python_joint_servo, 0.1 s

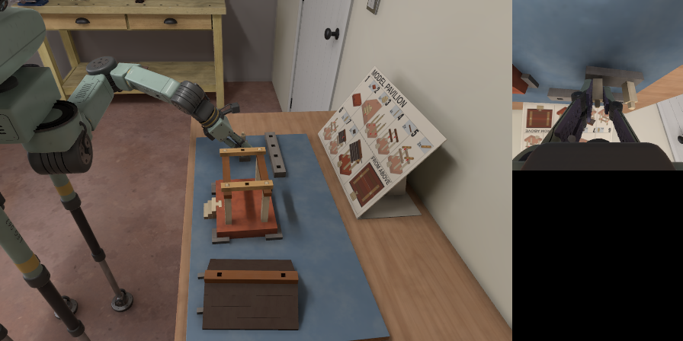R joints -91 95 78 136 112 73 -60, 684 152 64, 63 11 -77, -18 98 0, 15. Torso joints 601. Base. Camera 614 -676 670, 11 76 -65, 99 -11 3
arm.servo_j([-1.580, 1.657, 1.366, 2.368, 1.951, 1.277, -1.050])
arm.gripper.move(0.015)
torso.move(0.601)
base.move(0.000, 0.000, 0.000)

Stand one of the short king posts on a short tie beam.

arm.servo_j([-1.580, 1.665, 1.350, 2.364, 1.934, 1.282, -1.046])
arm.gripper.move(0.000)
